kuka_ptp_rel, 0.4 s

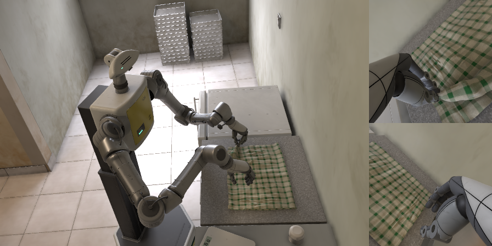R joints 52 47 -52 118 45 -75 47, 640 -113 201, 0 0 -100, 89 46 0, 38, tips 14 24 134, 25 78 135, 6 78 135, -11 78 131. L joints 10 25 -19 123 11 -95 35, 540 274 61, -10 -1 -100, -99 -10 10, 0, tips 17 -43 135, 26 -53 135, 9 -55 137, -11 -51 131. Torso joints 836. Camera 874 -1115 1367, -33 71 -62, 93 34 -11

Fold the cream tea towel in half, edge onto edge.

R: PTP_REL {A1 -0.02, A2 0.05, A3 0.02, A4 0.22, A5 -0.06, A6 -0.11, A7 0.12}
R: GRIP(38.3)
L: PTP_REL {A1 4.14, A2 -0.58, A3 -0.04, A4 -7.38, A5 0.96, A6 3.06, A7 -0.77}
